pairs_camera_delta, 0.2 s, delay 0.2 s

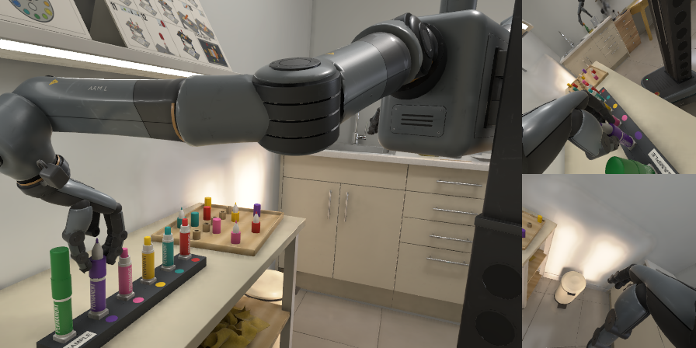R 442 -147 1301, -4 98 19, -70 -16 70, 96, tips 17 -13 122, 29 106 123, 6 107 125, -18 107 121. L -252 129 568, -4 98 18, -49 14 -86, 20, tips 17 -29 123, 25 -66 124, 6 -64 124, -13 -42 57. Base. Camera 358, 4 -98 -18

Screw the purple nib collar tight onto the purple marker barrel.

R: position x=+1 y=+0 z=+0 | L: position x=+0 y=+0 z=-1 rotation rx=+1.6 ry=-44.5 rz=-8.0 grip=+7 thumb thumb_x=+0 thumb_y=+3 thumb_z=+0 index index_x=+0 index_y=-4 index_z=+0 middle middle_x=+0 middle_y=-3 middle_z=+0 ring ring_x=+0 ring_y=+1 ring_z=+0 | base forward=+0 left=+0 turn_left=+0.0
